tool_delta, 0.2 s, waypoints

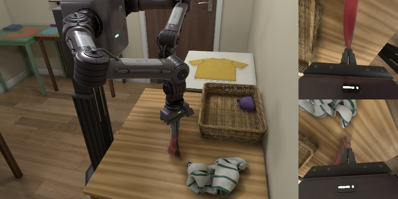R 56 647 752, 0 100 0, -80 0 -60, 2. L 49 646 1040, 0 100 -1, -100 0 -3, 2. Base. Camera 820, -4 54 84, 100 8 0

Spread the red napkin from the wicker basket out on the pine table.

R492514513500500500502 L499516514501500499498 B500500500
